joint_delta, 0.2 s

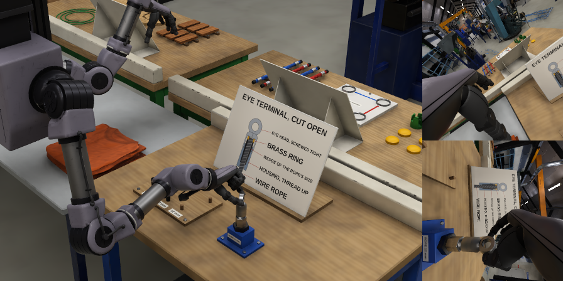R joints -17 25 117 -1 -39 -24, 466 -416 178, 48 -54 -69, 82 55 15, 19, tips 15 21 124, 22 67 126, 5 45 63, -12 42 56, -28 39 51. L joints 59 -22 89 -22 -111 0, 622 128 487, 0 0 -100, -100 0 0, 96, tips 15 12 123, 26 -105 124, 5 -106 125, -16 -106 122, -40 -102 103. Torso joints 634. Base. Camera -722 -1545 1338, 59 63 -51, 73 -69 0

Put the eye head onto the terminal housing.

R502504500508495500498t500499500i500499500m500500500r500500501l500500500 B500500500
